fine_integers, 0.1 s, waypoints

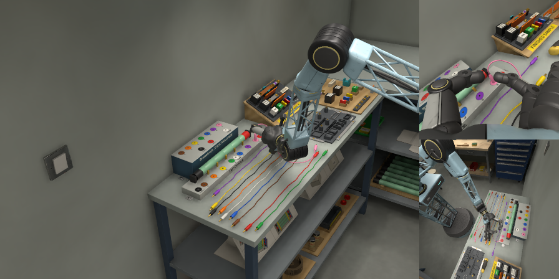R 853 -183 110, 75 -63 -20, -64 -63 -44, 17, tips 0 -21 158, 30 124 157, 0 19 160, -30 122 159. Base. Camera 141 1331 1099, 46 -71 -52, -86 -51 -7
85264,-18343,10995,19502,-12742,18810,1678,0,-2120,15782,3034,12445,15713,0,1887,15960,-3034,12221,15925,0,0,0

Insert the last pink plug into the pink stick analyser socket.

82805,-18924,13942,18970,-19644,17997,1652,0,-2197,15721,3034,12470,15690,0,1875,15967,-3034,12626,15537,-9,0,0
